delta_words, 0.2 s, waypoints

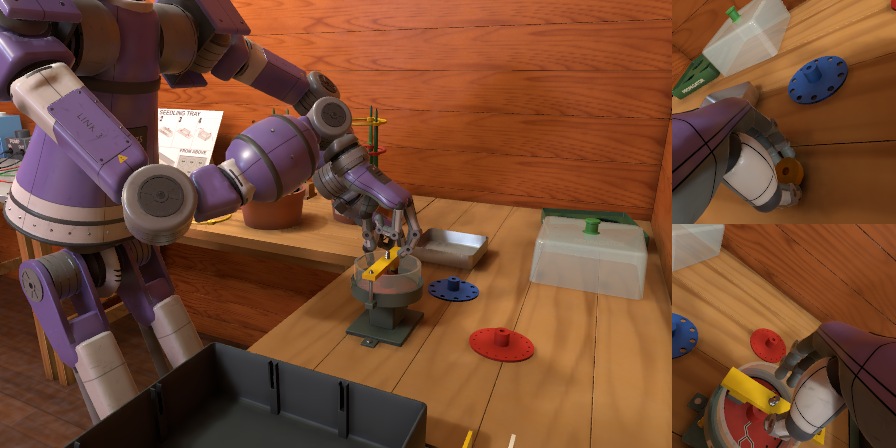R 83 287 795, 0 100 0, 90 0 -44, 39, tips 15 20 124, 24 74 125, 6 74 126, -10 40 66. L 100 417 1012, 0 100 1, -100 0 -9, 26, tips 14 -26 124, 24 -68 125, 6 -67 125, -10 -43 56. Base. Camera 434, 0 30 95, 100 1 0

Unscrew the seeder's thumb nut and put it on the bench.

R down 19 away 1 tipaway 0 open 1t500500500i500500500m500500500r500500500 L right 0 tipaway 0 open 3t500502500i500498500m500498500r500500500 B500500500
